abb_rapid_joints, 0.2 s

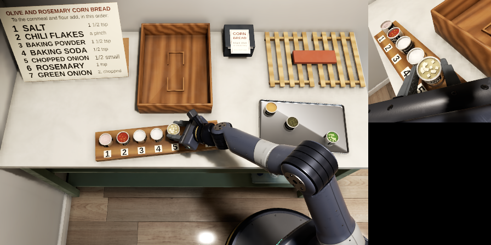R joints -9 50 83 98 17 68, 690 166 78, 67 41 -62, 52 -86 0, 44. Torso joints 512. Base. Camera 319 375 1202, 31 -21 -93, -57 -82 0
MoveAbsJ [-8.9,49.5,83.2,97.8,17.5,67.8], vmax, fine, tool0;
g_MoveTo 43.7;
Set_torso [512.4];
Set_base [0.0,0.0,0.0];

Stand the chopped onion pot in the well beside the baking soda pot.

MoveAbsJ [-8.8,50.3,83.2,100.9,18.2,64.5], vmax, fine, tool0;
g_MoveTo 33.6;
Set_base [0.0,-0.1,0.0];
